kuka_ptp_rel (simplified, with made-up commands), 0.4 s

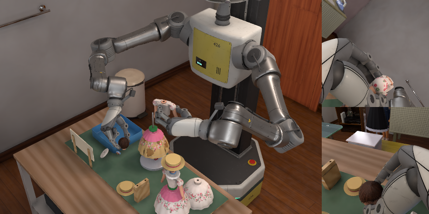R joints 72 40 -59 84 -115 50 -111, 710 46 133, -3 57 -82, 100 5 0, 22, tips 14 22 134, 16 72 135, 7 49 68, -11 47 60. L joints 46 57 -5 92 125 -61 47, 666 242 385, -30 -95 -7, -95 30 -1, 24, tips 15 -28 134, 25 -68 134, 7 -70 136, -11 -47 60. Torso joints 521. Base. Camera 1463 1016 1239, -56 -56 -61, -70 71 -1

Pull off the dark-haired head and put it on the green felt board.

R: PTP_REL {A1 -5.15, A2 -2.29, A3 -2.53, A4 -2.49, A5 -4.52, A6 -5.84, A7 -0.24}
R: GRIP(7.2)
R: SET_thumb({thumb_x 0.0, thumb_y -1.0, thumb_z 0.0})
L: PTP_REL {A1 7.01, A2 -0.24, A3 2.02, A4 -17.09, A5 1.68, A6 -12.14, A7 -6.12}
L: GRIP(9.2)
L: SET_thumb({thumb_x -0.9, thumb_y 0.6, thumb_z 0.0})
